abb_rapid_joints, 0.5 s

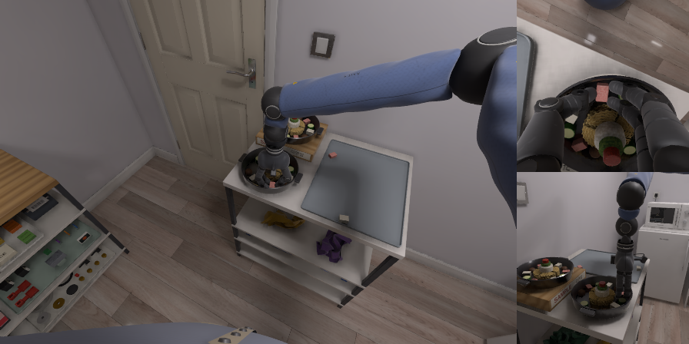R joints 95 3 -114 94 -66 3 79, 688 159 33, 0 0 -100, -20 98 0, 18, tips 0 -22 176, 15 19 178, -15 18 178. Torso joints 725. Camera 132 24 739, 63 22 -75, 32 -95 0
MoveAbsJ [95.0,2.9,-114.1,93.7,-65.9,3.2,79.2], vmax, fine, tool0;
g_MoveTo 17.8;
Set_thumb [0.0,-21.7,176.2];
Set_index [15.2,19.1,177.9];
Set_middle [-15.2,18.1,178.0];
Set_torso [725.3];

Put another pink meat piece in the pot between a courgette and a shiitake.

MoveAbsJ [95.1,2.9,-114.1,93.8,-65.9,3.2,79.2], vmax, fine, tool0;
g_MoveTo 24.3;
Set_thumb [0.0,-24.4,176.3];
Set_index [15.2,21.8,177.9];
Set_middle [-15.2,21.6,178.1];
